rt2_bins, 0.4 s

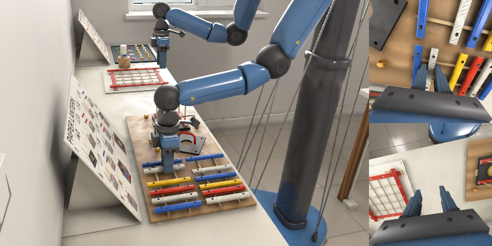R 451 -343 169, 1 0 -100, 0 100 0, 45. L 548 232 35, 0 0 -100, -1 100 0, 22. Base. Camera 721 1027 611, -24 -85 -47, -97 25 3

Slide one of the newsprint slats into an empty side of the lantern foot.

0 128 128 128 128 128 128 133 128 128 127 128 128 128 228 128 128 128
